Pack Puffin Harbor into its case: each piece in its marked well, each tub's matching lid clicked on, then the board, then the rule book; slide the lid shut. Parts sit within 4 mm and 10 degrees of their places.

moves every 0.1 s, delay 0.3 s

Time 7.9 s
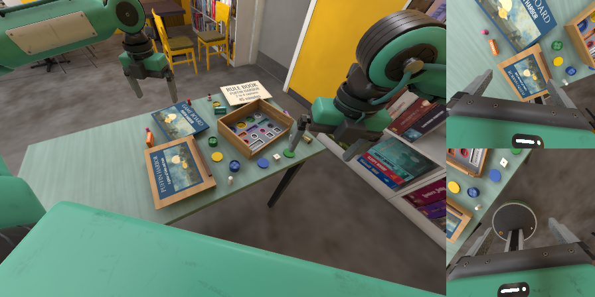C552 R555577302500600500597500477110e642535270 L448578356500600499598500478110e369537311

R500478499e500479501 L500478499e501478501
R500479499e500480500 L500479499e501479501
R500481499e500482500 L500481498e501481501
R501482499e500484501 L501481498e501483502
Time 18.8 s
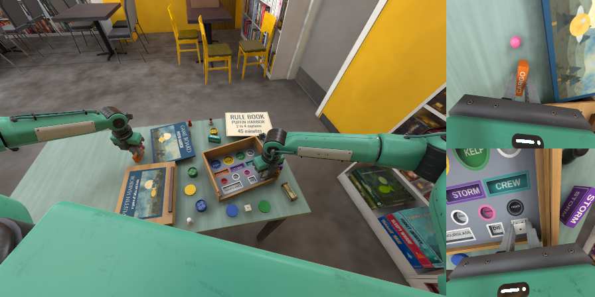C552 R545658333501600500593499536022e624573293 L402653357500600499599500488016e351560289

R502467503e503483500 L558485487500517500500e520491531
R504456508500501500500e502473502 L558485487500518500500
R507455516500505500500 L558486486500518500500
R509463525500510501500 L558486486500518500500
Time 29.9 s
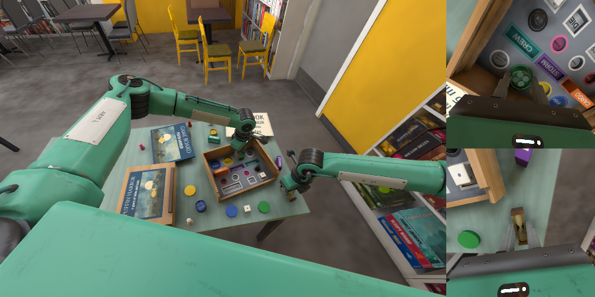C552 R568661314500600500594500535022e643572272 L520658358500600499438500421040e435567344

hold
R500499499
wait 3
R498491499 L499499499500500500508
R495482499500502500500
R488480500500509500500
R481482500500517500500 L499498499
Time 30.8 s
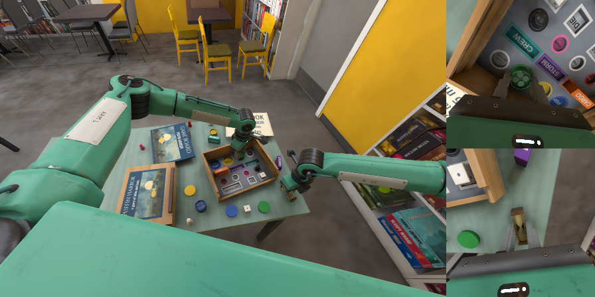C552 R568660314500600500594500534022e643572271 L520658358500600499438500421040e435567343

R473485501500523500500e486500519 L499491499
R468489502500525500500e481501524 L499481500
R462492502500526500500 L498465501
R461494502500527500500 L496452503
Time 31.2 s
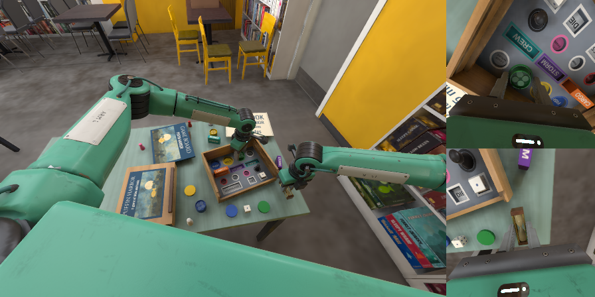C552 R562653314500600500599500517022e642570274 L520657358500600499438499421048e435567344

R461495502500527500500 L491446512500499500500e489471499
R464496502500527500500 L485450522500497500485e486472498
R465496502501527500500 L477469534500491500500
R465496502501526500500 L471491544500486500500
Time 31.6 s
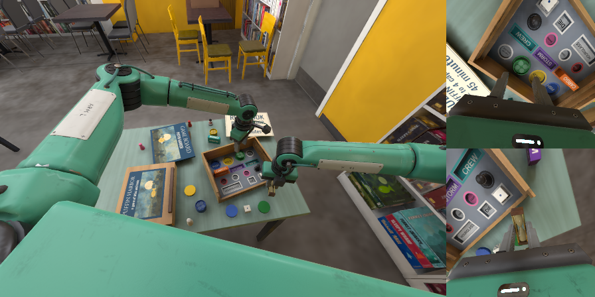C552 R546649316500600500597500477022e633572285 L519641360500600500439500421048e432560344

R462496503500526500500 L468505550500485500500
R460497502500527500500 L467512551500486500500
R462499502501527501500 L467514550500487500500e499511500
R466502501501526501500 L467513549501488500500e504510502
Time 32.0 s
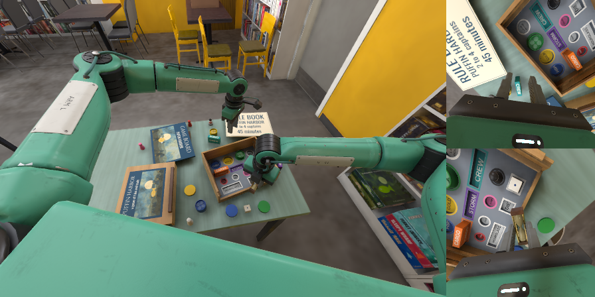C552 R531647317500600500580500440022e621576295 L509630377500600500451500413033e426553343

R472506500500525500500 L468514549501488501500
R479510501500521500500 L469516548501488501500
R487515500500512501500 L472521544501488500500
R495517499 L476525537501489500500
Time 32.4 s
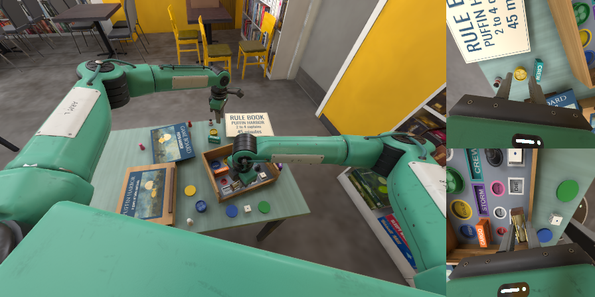C552 R515648318500600500550500414022e607581302 L495636399500600499469499405033e424557343

R500510499 L485524522
R501502499501500500500 L495519509501498501500
L500510501
L501502499501500500500
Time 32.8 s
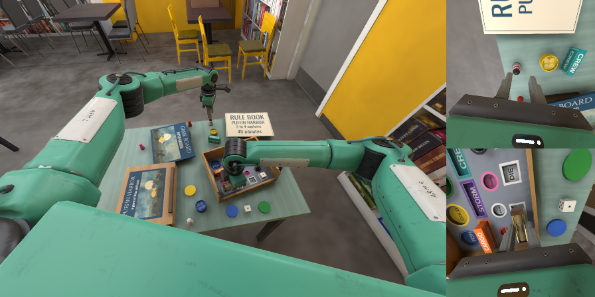C552 R510655319500600500536500407022e601587303 L483646417500600499485499401033e431566343

R500499499 L500499498
hold
hold
hold
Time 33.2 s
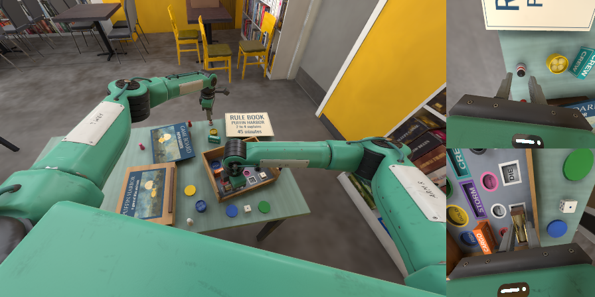C552 R510655319500600501536501407022e601587303 L483650419500600499486499401033e434570343

R501499499 L501498498
L502498498
R501499499 L502498498
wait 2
R500501499 L500503498
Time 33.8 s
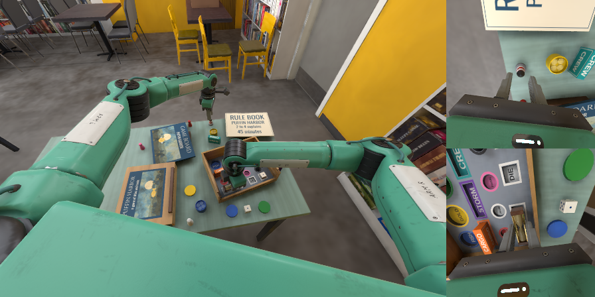C552 R510655319500600501536501407022e601587303 L483650419500600500486500401033e434570343

R500503499 L500508498
R500504499 L500514498e512509500
R501504499 L501518499e515511499
R501504499 L501516499
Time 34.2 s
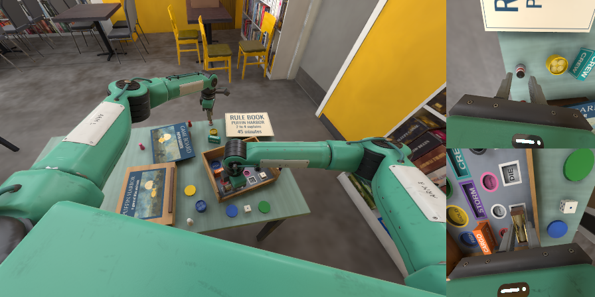C552 R510655319500600501536501407022e601588303 L483651418500600500486500401033e434570343

R501504499 L500511498
R500503499 L499506498
R500503499 L500502498
R500502499
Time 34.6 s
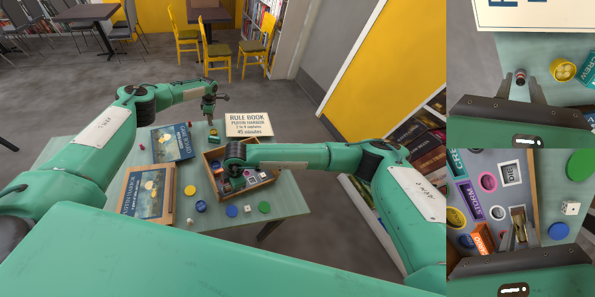C552 R510658319500600501536501407022e600589303 L483659418500600499486499401033e437574342

hold
hold
L500499498500500500481
hold
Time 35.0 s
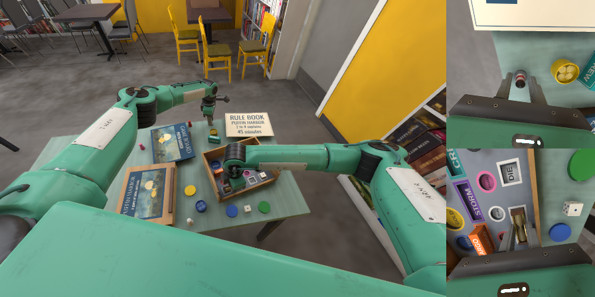C552 R510659319500600501536501407022e600590302 L483660418500600500486500401033e438576342

hold
hold
hold
hold
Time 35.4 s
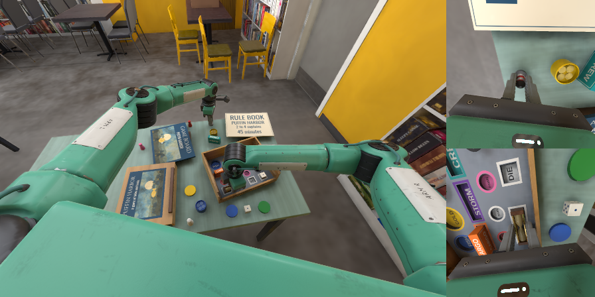C552 R510659319500600501536501407022e600590302 L483661418500600499486499401018e438576342

R500499499500500500505 L501490497
L504480494
L513470484
R500498498 L525466472
R501491498 L533468463e493477502
R500482498 L539475457e499479501
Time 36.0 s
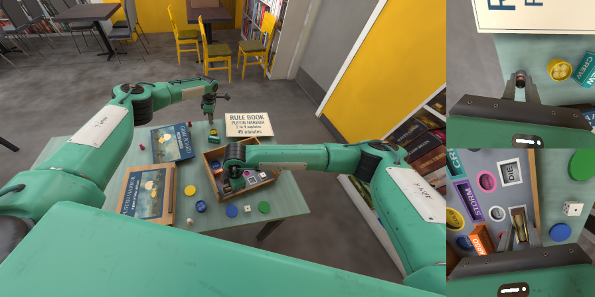C552 R510659319500600500536500407027e600590302 L485655417500600500486500401018e435573342

R494469494 L541478454e504483501
R485460487500500500503 L541479455e509487501
R473464477 L540480455e513489502
R463475467 L541480454e517489501
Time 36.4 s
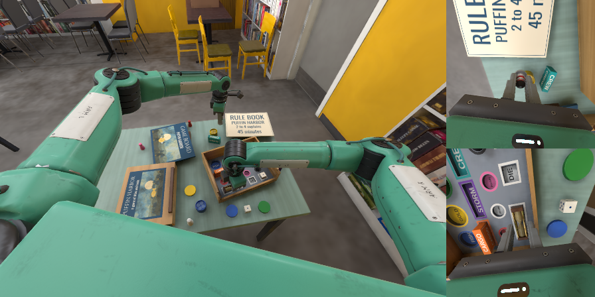C552 R509654318500600500536500407027e601588303 L499643400500600500486500401017e430563343

R457487463 L541480454
R455495462 L540484456
R454499461 L537504458e525501500
R456502462 L531524465
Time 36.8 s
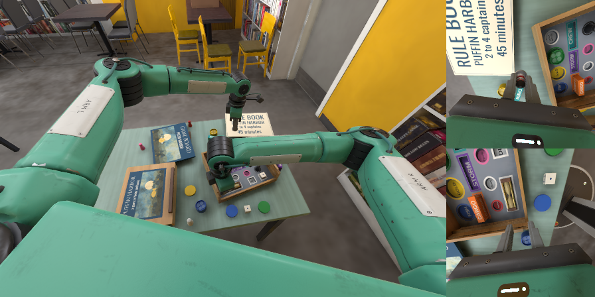C552 R496640308500600501536501407030e591583308 L517634381500600500486500401017e434557344

R462513466 L521541477
R469522473 L511549488
R481523484 L504541495e510525498
R493518494 L501524498e507513499
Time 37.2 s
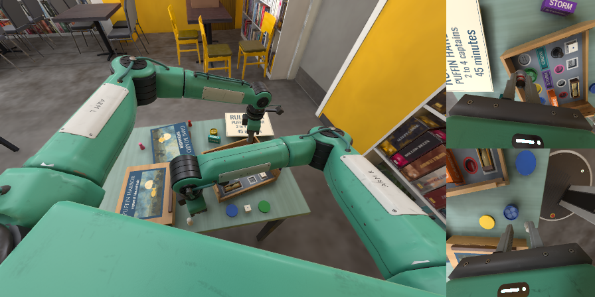C552 R476640291500600500536500407030e569586312 L532638365499600500486500401017e444556344

R500510497 L501510499
L501503498
hold
hold
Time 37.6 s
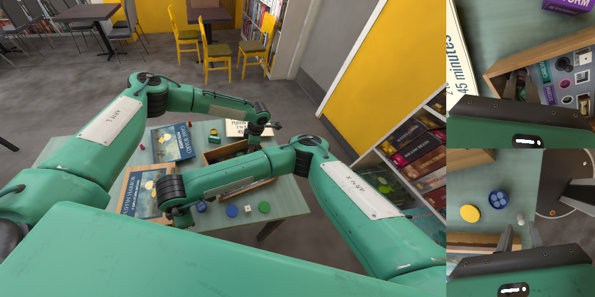C552 R469650286500600500536500407030e559591310 L534654363500600499486499401017e449565343

hold
hold
L500499500
hold
hold
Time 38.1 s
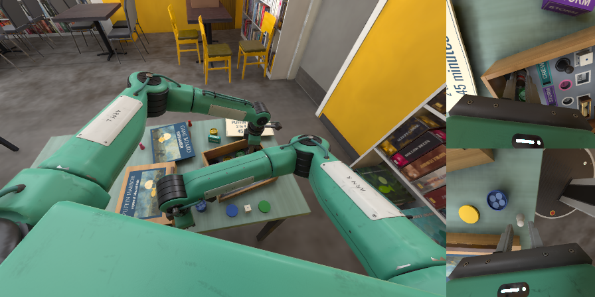C552 R470649286500600500536500407030e559592310 L534654363500600500486500401017e449565343

L500500499
hold
L500499499
R500503499 L500499499
R500509499 L501501499
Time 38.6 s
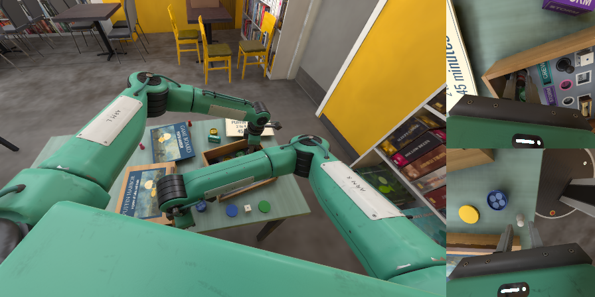C552 R470649286500600500536500407030e559592310 L533654363500600499486499401017e449565343

R500514499 L501503499500500499500
R500515499 L501504499
R500511499 L500504499
R501506499 L500503499
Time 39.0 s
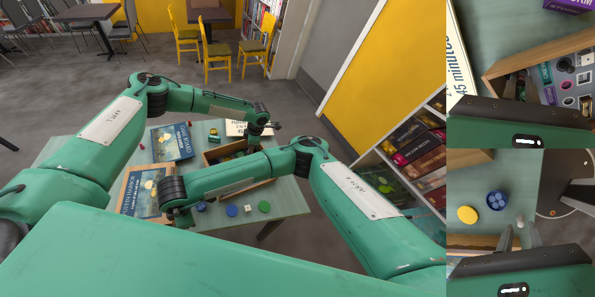C552 R470652286500600500536500407030e559593310 L533654363500600499486499401017e449566343

R501502499500500500481 L500503499
L501504499
R500500499 L501503499
hold
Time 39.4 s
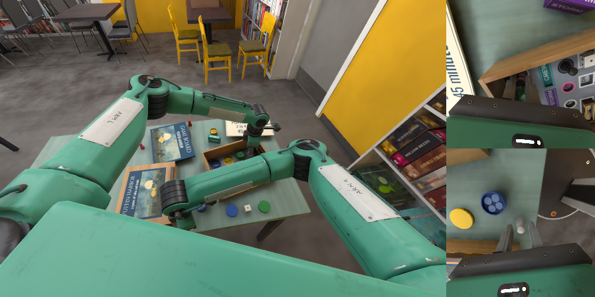C552 R470657286500600500536500407030e559595309 L533657363501600499486499401017e449567343

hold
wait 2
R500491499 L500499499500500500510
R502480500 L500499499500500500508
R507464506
